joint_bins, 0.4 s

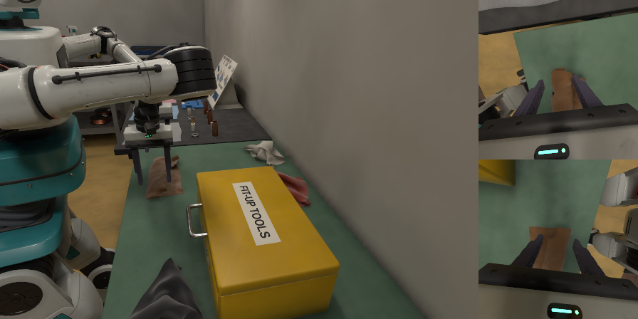R joints 97 10 -110 115 89 -71 26, 308 0 56, 0 -2 -100, -98 21 0, 72. L joints 100 53 -116 124 -96 72 149, 361 219 58, 0 1 -100, 98 -21 0, 68. Torso joints 362. Base. Camera 215 -765 511, 40 79 -46, 90 -43 3

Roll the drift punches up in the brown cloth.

126 110 135 107 135 123 124 176 127 103 134 134 130 129 158 174 126 128 128 128
